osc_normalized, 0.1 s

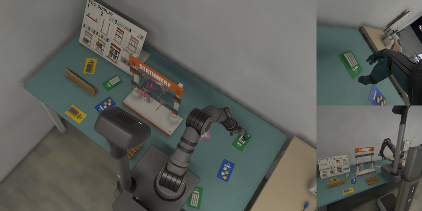R 505 -133 851, -3 -8 -100, 27 -96 7, 48, tips 13 9 105, 20 70 105, 6 70 105. Base. Camera -258 -96 2453, 37 23 -90, 59 -80 4

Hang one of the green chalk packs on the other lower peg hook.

[0.037, -0.037, -0.042, 0.024, -0.027, -0.089, -0.19, 0.000, 0.000, 0.000, 0.000, 0.000, 0.000, 0.000, 0.000, 0.000, 0.000, 0.000, 0.000]
